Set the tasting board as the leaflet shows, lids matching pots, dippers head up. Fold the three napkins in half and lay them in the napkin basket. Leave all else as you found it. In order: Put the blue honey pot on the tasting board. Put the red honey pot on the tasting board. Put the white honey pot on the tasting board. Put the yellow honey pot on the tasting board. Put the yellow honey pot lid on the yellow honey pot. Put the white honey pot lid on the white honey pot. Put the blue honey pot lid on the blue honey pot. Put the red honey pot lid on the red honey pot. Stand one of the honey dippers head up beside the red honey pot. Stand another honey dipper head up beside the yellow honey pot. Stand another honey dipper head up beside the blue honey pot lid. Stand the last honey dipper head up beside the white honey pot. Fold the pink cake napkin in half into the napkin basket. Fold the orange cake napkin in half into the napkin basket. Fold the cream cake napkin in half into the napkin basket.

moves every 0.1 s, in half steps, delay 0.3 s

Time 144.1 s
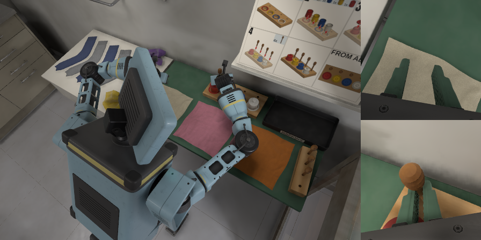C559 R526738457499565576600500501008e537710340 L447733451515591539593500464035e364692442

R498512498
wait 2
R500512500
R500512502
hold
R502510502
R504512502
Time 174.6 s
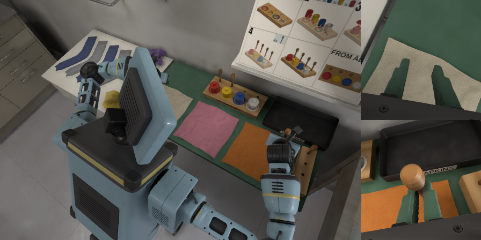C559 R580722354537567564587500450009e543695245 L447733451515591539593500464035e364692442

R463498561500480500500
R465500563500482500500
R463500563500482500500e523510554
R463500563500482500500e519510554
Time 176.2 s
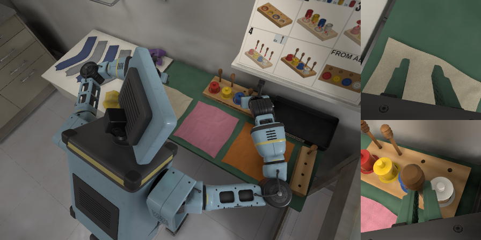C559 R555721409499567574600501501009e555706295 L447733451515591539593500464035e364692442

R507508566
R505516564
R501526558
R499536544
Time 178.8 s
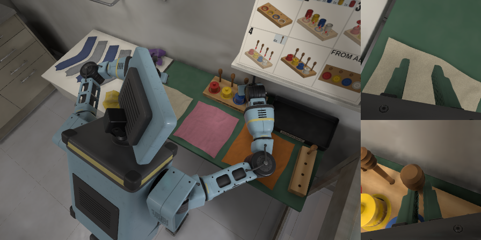C559 R557736434499567574600500501009e549713318 L447733451515591539593500464035e364692442

R500510500
R500512500
hold
R500502500500500500500
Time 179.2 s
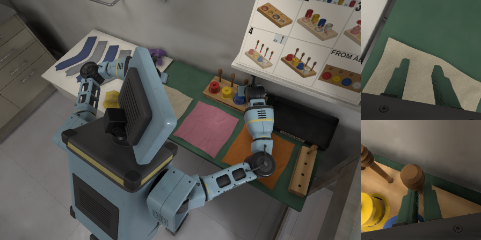C559 R557738434499567575600500501009e549714318 L447733451515591539593500464035e364692442

hold
hold
hold
hold
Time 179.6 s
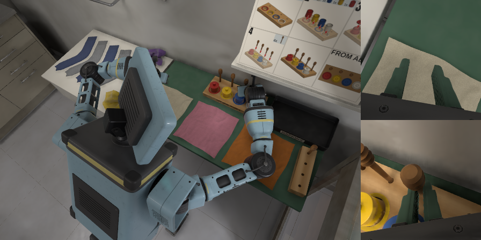C559 R557738434499566575600499501009e549714318 L447733451515591539593500464035e364692442

hold
R500502500498500500531
hold
hold
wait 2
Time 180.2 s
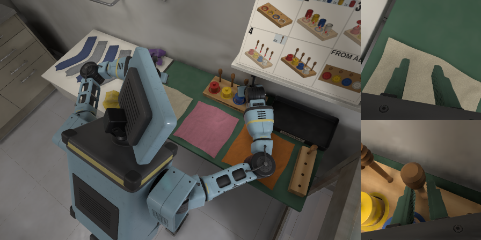C559 R557738434499567574600500501033e549714318 L447733451515591539593500464035e364692442

R502494494
R502486486
R501472472
R501460460
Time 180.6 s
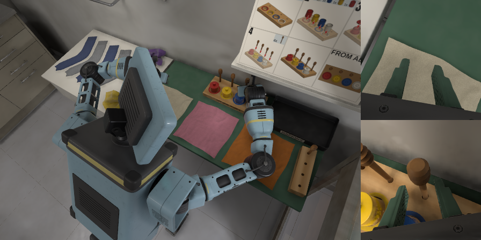C559 R557738433499567574600500501040e549714318 L447733451515591539593500464035e364692442

R501456456500500502500
R501458460
R499472474
R500490490
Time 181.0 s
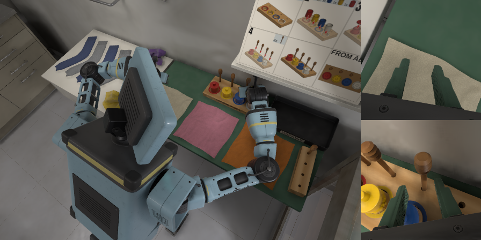C559 R557730426499567574600500501040e552711311 L447733451515591539593500464035e364692442

hold
R500500500
hold
R502500484500502500500
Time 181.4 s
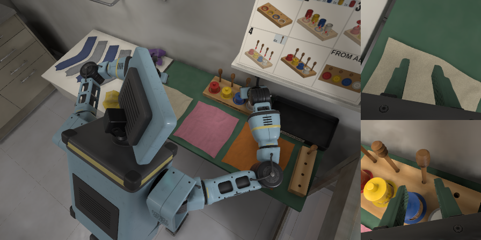C559 R557727422499567574600500501040e552710308 L447733451515591539593500464035e363692442

R503500464500504500497
R507500438500508500500
R508498420500510500496
R508498408500514500500e508486406
R506502406500518500500
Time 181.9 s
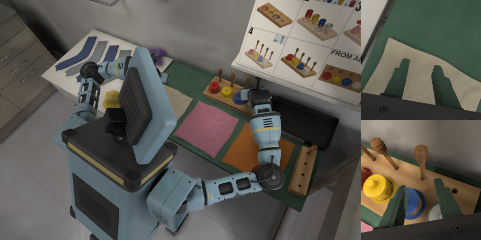C559 R557726417501567574600500499037e554710300 L447733451515591539593500464035e364692442

R506504408500522500500
R506504408500524500497
R506504406500526500500
R506504406498528500500
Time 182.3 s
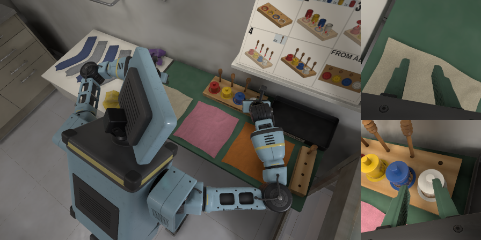C559 R558727397510567574599500487035e554707280 L447733451515591539593500464035e363692442

R506504406498528500500
R506504406500528500500
R520506414500528500500
R541508427500528500500
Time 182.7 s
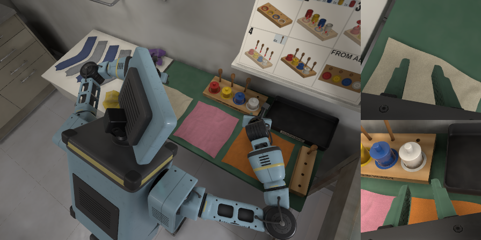C559 R560727377524567570595500468032e550702261 L447733451515591539593500464035e363692442

R557510435500530502500
R561510439500532502500
R563510439500532500500
R563510439498530500500
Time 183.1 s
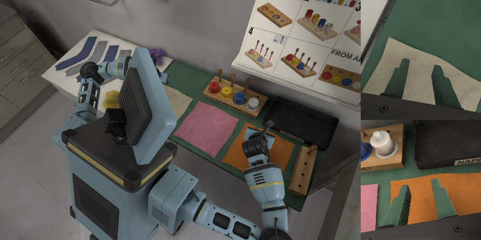C559 R565729359539567564586500448032e544696247 L447733451515591539593500464035e363692442

R567510439498528500500
R569510443500524500500e484492476
R575512444500520498500e486496480
R577512448500516498500e490498486
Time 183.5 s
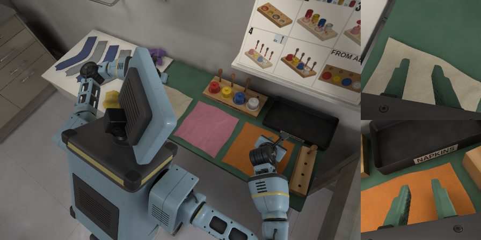C559 R579731346552567553572500430032e540693241 L447733451515591539593500464035e363692442

R571516461500512500500
R564516479500508500500
R550514497498504500500
R536514511
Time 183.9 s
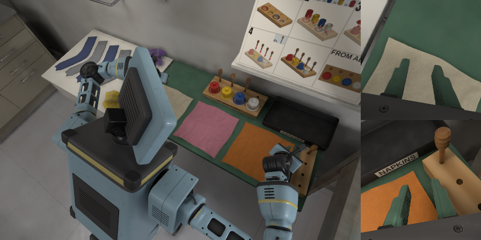C559 R595733335559567545561500421032e537692238 L447733451515591539593500464035e363692442

R520508514
hold
hold
R498500500
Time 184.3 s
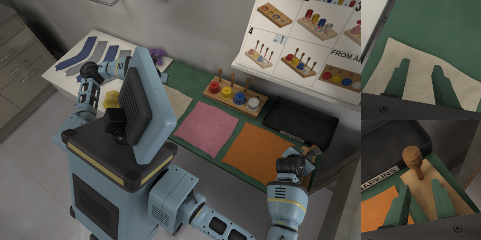C559 R605737335560567543559500419032e540694242 L447733451515591539593500464035e363692442

hold
R504502502
R512508508
R520512514
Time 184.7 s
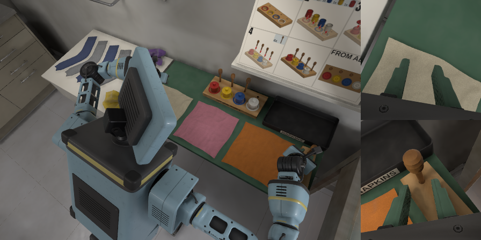C559 R605737335560567543559500419032e540694242 L447733451515591539593500464035e364692442

R522512518
R520506516
R512502508
hold
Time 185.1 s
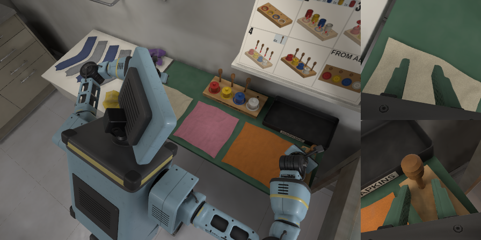C559 R609738337560567544559500419032e543696245 L447733451515591539593500464035e364692442

hold
R500500500500500500492
hold
R500500500500500500492
R500500500500500500492
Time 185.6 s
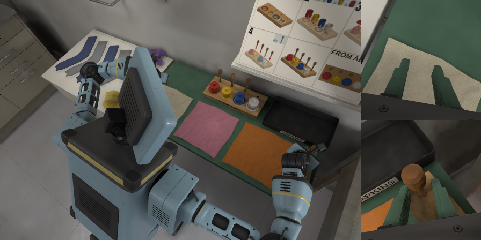C559 R610739339560567544559500419032e543697246 L447733451515591539593500464035e364692442

hold
R500500500500500500493
hold
R500500500500500500496
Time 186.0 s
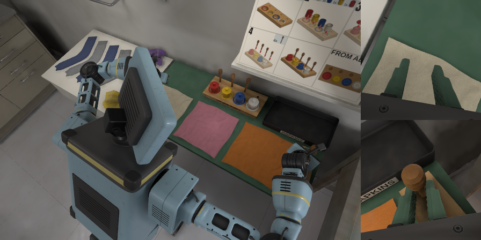C559 R610739339560567544559500419016e543697246 L447733451515591539593500464035e364692442

hold
R500500500500500500496
hold
hold
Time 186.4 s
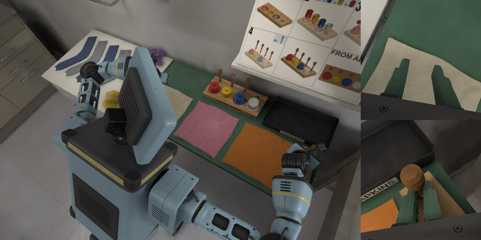C559 R610739339560567544559500419009e543697246 L447733451515591539593500464035e364692442

R500486500
R500468500
R500448500
R496438502
R482448510500496500500
R464462523502492500500
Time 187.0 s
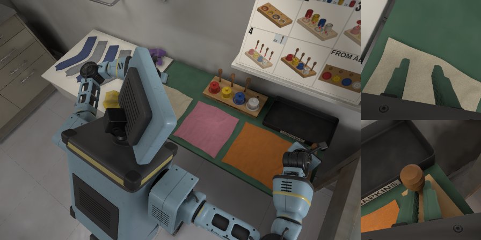C559 R610732339560567544559500419009e543696246 L447733451515591539593500464035e364692442

R457476533500484500500
R455486539500476500500
R457492541500472500500
R459494543500470502500
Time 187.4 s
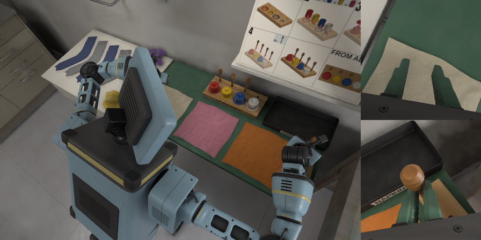C559 R604724343557567547564500423009e544696247 L447733451515591539593500464035e364692442

R461494543500468502500
R461494543502468500500
R459496543502468500500
R459496543500468500500
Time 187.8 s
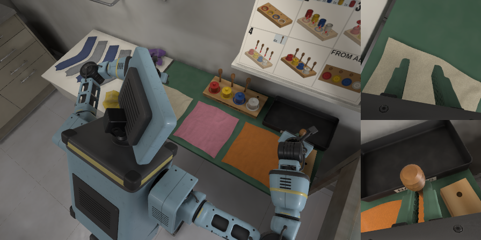C559 R595722352545567559579500439009e545697248 L447733451515591539593500464035e364692442

R461496547500468500500
R461498553500470500500
R459500559500472500500
R459500561500474500500
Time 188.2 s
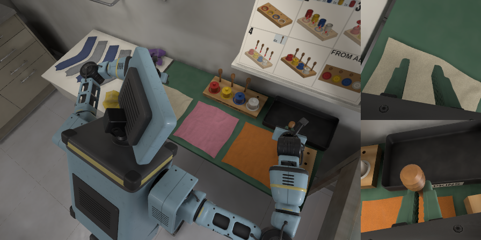C559 R586721361530567568591500459009e547698252 L447733451515591539593500464035e364692442

R461498561500474500500e519512552
R461498559500474500500e517506552
R461498561500474500500e515510554
R465500561500476500500
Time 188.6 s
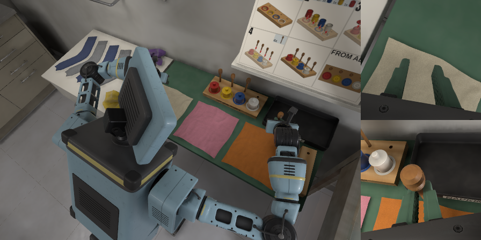C559 R578721374516567572598500479009e551702262 L447733451515591539593500464035e364692442

R479502562500482500500
R489500566500488500500
R495498568502490500500
R497500568500492500500
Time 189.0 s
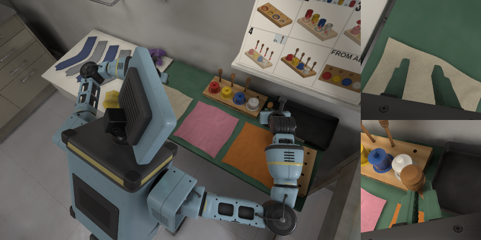C559 R571721387503567574600500496009e554704274 L447733451515591539593500464035e364692442

R503500566500496500500
R507500566
R509502566
R507508566
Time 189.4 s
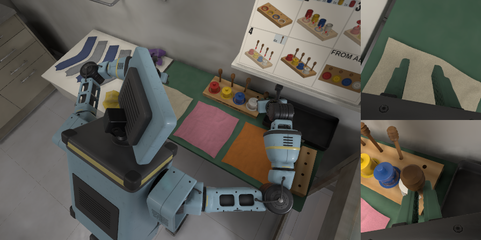C559 R571721402499567574600500502009e555707290 L447733451515591539593500464035e364692442

R503518562e491500556
R501526556
R499534542
R497540528
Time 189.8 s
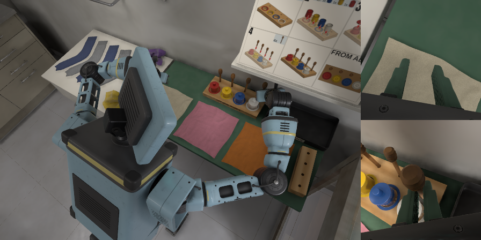C559 R573723416499567574600500502009e553707304 L447733451515591539593500464035e364692442

R498536516
R500528508
R500516504
hold
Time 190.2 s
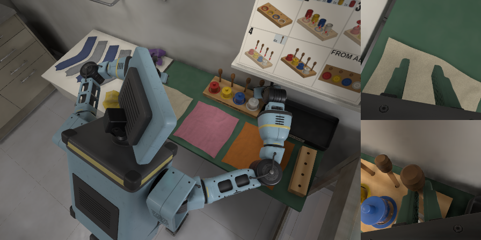C559 R572730423499567574600500501009e552710310 L447733451515591539593500464035e364692442

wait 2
R500500498
R502500496
R502504496
R500506498
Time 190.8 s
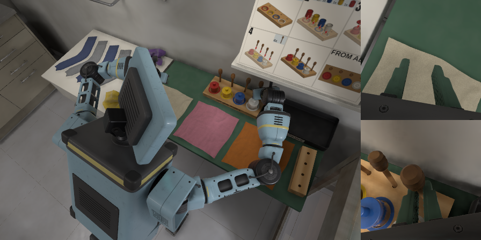C559 R572732423499567574600500501009e552711311 L447733451515591539593500464035e364692442

R500508498
R500508500
R500508500
R500510500
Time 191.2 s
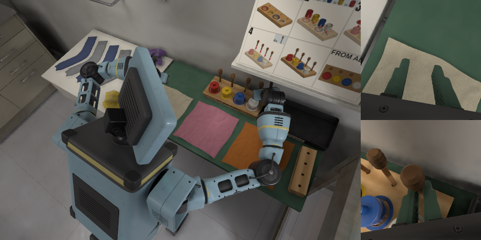C559 R572733423499567574600500501009e552712310 L447733451515591539593500464035e364692442

R500510500
R500510500
R500508500
R500508500
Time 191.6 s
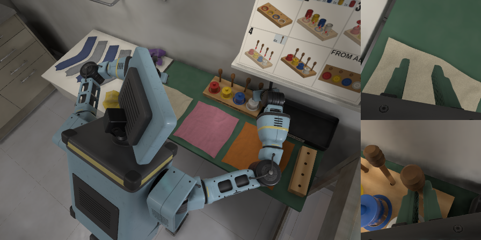C559 R572735423499567574600500501009e551713310 L447733451515591539593500464035e364692442

R500508500
R500510500
R500510500
R500510500
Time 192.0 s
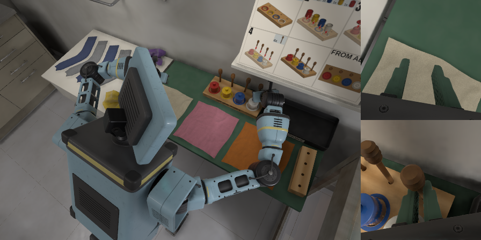C559 R572737423499567574600500501009e551713310 L447733451515591539593500464035e364692442

R500512500
hold
R500502500500500500500
R500502500498500500500
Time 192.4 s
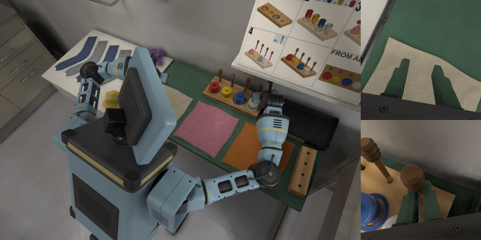C559 R572738423499566575600500501009e551714309 L447733451515591539593500464035e364692442

hold
hold
hold
hold
R500502500500500500531
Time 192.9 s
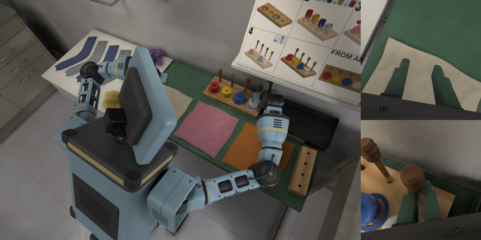C559 R572738423499567575600500501009e551714310 L447733451515591539593500464035e364692442

hold
hold
hold
hold
hold
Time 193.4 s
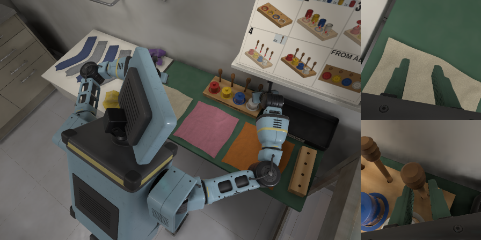C559 R572738423499567575600500501037e551714309 L447733451515591539593500464035e364692442

R500498500
R502492492
R502484482
R501470468
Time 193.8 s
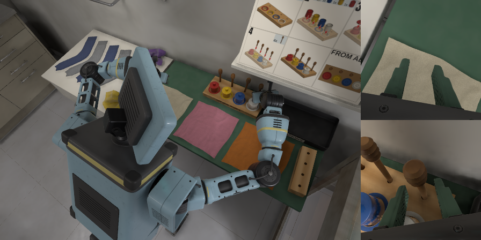C559 R572738423499567575600500501040e551714309 L447733451515591539593500464035e364692442

R499458460
R501454456
R501460462
R502476476
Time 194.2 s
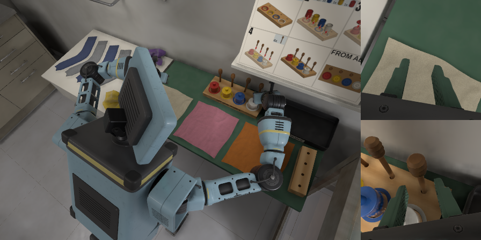C559 R573732417499567575600500501040e553712304 L447733451515591539593500464035e364692442

hold
R500500500498500502500
hold
hold
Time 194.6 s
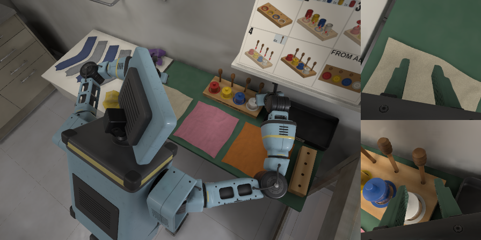C559 R573726411499567575600499501040e554710299 L447733451515591539593500464035e363692442

hold
R498500500
R496500500500500502500
R492500500498502506500
R486500502496506508500e500492500
R480498502496508510500e502486502
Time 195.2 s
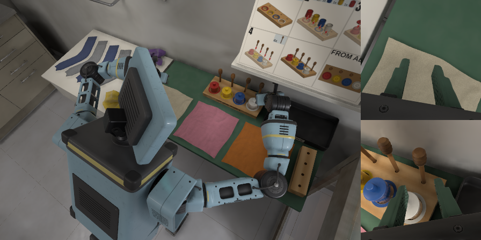C559 R572726411499567574600500501040e554710299 L447733451515591539593500464035e364692442

R476498500496508514500e502488502
R470498501494510518500e500492502
R466498501492512520500e500488504
R462500499488514520500e500486506
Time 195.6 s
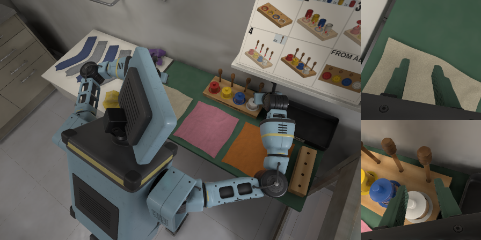C559 R569726412497569573600507497040e554708300 L447733451515591539593500464035e364692442

R460500497488516522500e502480506
R458500497486520524500e500482506
R456502493485522526500e500480506
R452502491485524526500e500478506
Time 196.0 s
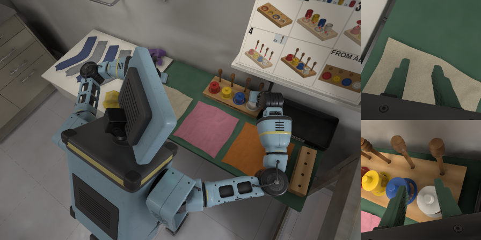C559 R561726411493572569597522486040e554705301 L447733451515591539593500464035e364692442

R454504487483526526500e500478504
R454504485481530526500e500476504
R454508481479532526500e500474504
R454510477476534524500e498472506
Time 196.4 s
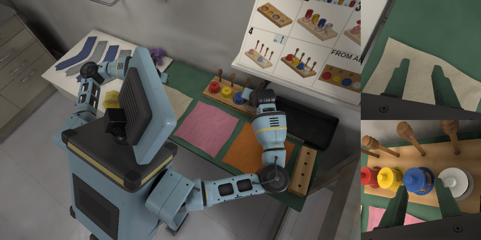C559 R552727410490578562587537467040e554700302 L447733451515591539593500464035e364692442

R455508475476536524500e498472502
R459510471476538522500e498476504
R461514467474540521500e498476504
R463510467474542519500e498470500
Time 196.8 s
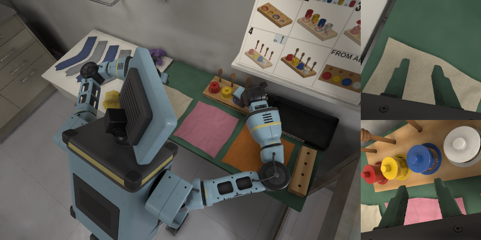C559 R542728406488585551568545442040e554694303 L447733451515591539593500464035e364692442

R467514465476544516500e498474502
R471514461476544514500e496476498
R473514459476544512500e496476500
R477512458476544508500e496472498
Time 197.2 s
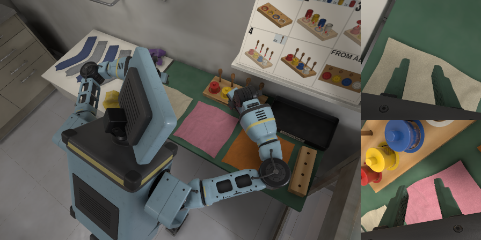C559 R533731399488592539539540417040e554689303 L447733451515591539593500464035e364692442

R479512458476544506500e496476500
R483508460478544504500e496478500
R485510460480542502500e496478498
R489508462482540502500e496478496
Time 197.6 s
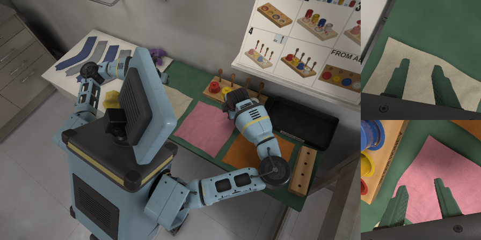C559 R527734389492597524503524403040e553683302 L447733451515591539593500464035e364692442

R491508462484538500500e496480496
R491508464486534498500e496482496
R493506468488530498500e496482496
R495504472488528498500e496486500
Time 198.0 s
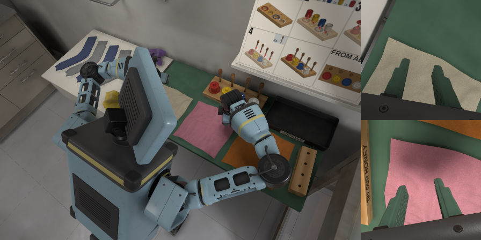C559 R525736381495599513476512404040e552679302 L447733451515591539593500464035e364692442

R495504474490526498500e496488500
R496504478492520498500e498490496
R498502482494516498500
R500502488496512498500
